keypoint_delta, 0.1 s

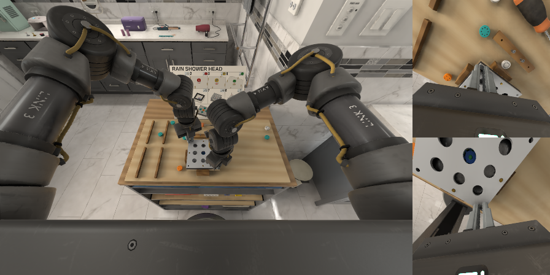R 52 557 252, 0 100 0, 69 0 72, 8. L -80 557 385, 0 100 0, 90 0 44, 8. Base. Head 0 54. Camera 646, 0 81 58, 100 0 0

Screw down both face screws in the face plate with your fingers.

R500500501501500504499500493 L500500500497500496503500505 B500500500
